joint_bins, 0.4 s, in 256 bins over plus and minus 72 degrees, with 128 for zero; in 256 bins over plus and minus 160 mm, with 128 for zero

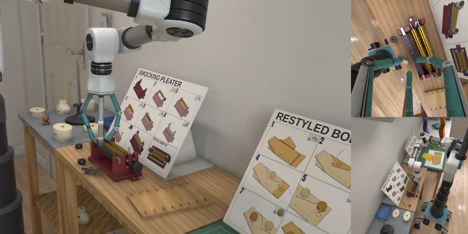R joints 81 21 -107 114 -106 72 -37, 310 38 107, -2 6 -100, 68 -73 -5, 40, tips 0 -26 200, 23 13 199, -23 13 200. Torso joints 451. Camera 4 -1041 500, 44 85 -28, 89 -45 3

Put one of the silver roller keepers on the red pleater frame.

120 128 133 131 122 137 192 58 128 128 128 128 128 128 128 128 128 128
